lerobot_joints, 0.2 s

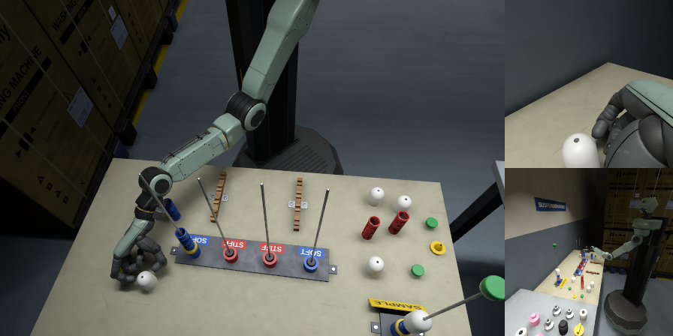R joints 82 37 60 22 -47 30, 307 -773 33, 66 -16 -73, -25 -97 -1, 28, tips 22 24 129, 22 89 130, 8 53 90, -13 48 80. Torso joints 488. Base. Camera 712 -630 888, -48 28 -83, 60 79 -8
{"j1.pos": 81.5, "j2.pos": 37.3, "j3.pos": 59.9, "j4.pos": 21.8, "j5.pos": -47.0, "j6.pos": 30.3, "grip.pos": 24, "thumb_x.pos": 21.9, "thumb_y.pos": 23.5, "thumb_z.pos": 128.6, "index_x.pos": 22.2, "index_y.pos": 88.6, "index_z.pos": 130.3, "middle_x.pos": 8.1, "middle_y.pos": 52.8, "middle_z.pos": 89.5, "ring_x.pos": -13.4, "ring_y.pos": 48.2, "ring_z.pos": 79.8, "t1.pos": 488.3, "forward.pos": 0.0, "left.pos": 0.0, "turn_left.pos": 0.0}

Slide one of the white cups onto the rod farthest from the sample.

{"j1.pos": 80.6, "j2.pos": 38.0, "j3.pos": 57.2, "j4.pos": 21.4, "j5.pos": -44.7, "j6.pos": 30.7, "grip.pos": 25, "thumb_x.pos": 21.8, "thumb_y.pos": 23.6, "thumb_z.pos": 128.5, "index_x.pos": 22.0, "index_y.pos": 88.9, "index_z.pos": 129.7, "middle_x.pos": 8.1, "middle_y.pos": 52.8, "middle_z.pos": 89.6, "ring_x.pos": -13.4, "ring_y.pos": 48.1, "ring_z.pos": 79.2, "t1.pos": 488.3, "forward.pos": 0.2, "left.pos": 0.0, "turn_left.pos": 0.0}
